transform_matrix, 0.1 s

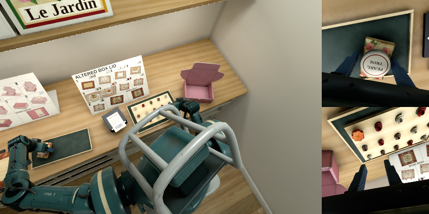R 377 -248 135, 58 11 -81, 1 99 14, 40. L 447 564 34, 0 0 -100, 48 88 0, 76. Base. Camera 59 90 1063, 32 -25 -91, -43 -90 9
right matrix: -0.817 0.008 0.576 0.377 0.089 0.990 0.113 -0.248 -0.570 0.144 -0.809 0.135; gripper: 0.040
left matrix: -0.875 0.484 0.000 0.447 0.484 0.875 -0.001 0.564 0.000 -0.001 -1.000 0.034; gripper: 0.076
base: 0.000 0.000 0.000

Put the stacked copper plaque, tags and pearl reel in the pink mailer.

right matrix: -0.817 0.008 0.577 0.377 0.089 0.990 0.113 -0.248 -0.570 0.144 -0.809 0.135
left matrix: -0.875 0.484 -0.001 0.447 0.484 0.875 -0.001 0.564 0.000 -0.001 -1.000 0.031
